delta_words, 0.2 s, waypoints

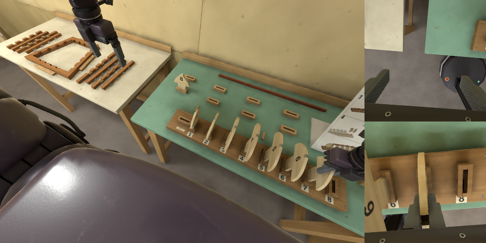R 500 526 124, 0 100 0, 88 0 -47, 9. L -260 314 468, 0 100 0, 88 0 -47, 110. Base. Head 28 57. Camera 646, 0 84 54, 100 0 0

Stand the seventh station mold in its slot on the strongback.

R down 2 tipaway 0 open 31 L right 0 tipaway 0 B500500500
